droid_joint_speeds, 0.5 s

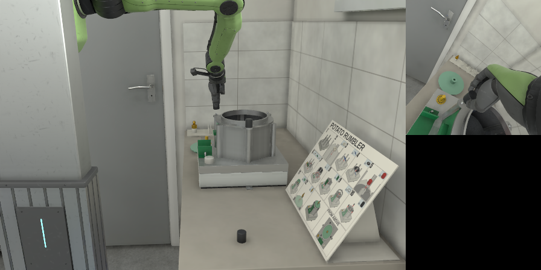R joints -46 93 104 -19 93, 428 -473 1043, 13 -7 -99, 99 -5 14, 19, tips 15 28 125, 24 62 125, 7 62 125, -10 43 55. Torso joints 892. Base. Camera -1036 -476 1360, 95 4 -30, 3 -100 -2

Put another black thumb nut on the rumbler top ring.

[0.00, 0.00, 0.00, 0.00, 0.00, 0.96, 0.000, 0.000, 0.000, 0.000, 0.000, 0.000, 0.000, 0.000, 0.000, 0.000, 0.000, 0.000, -0.009, 0.000, 0.000, 0.000]
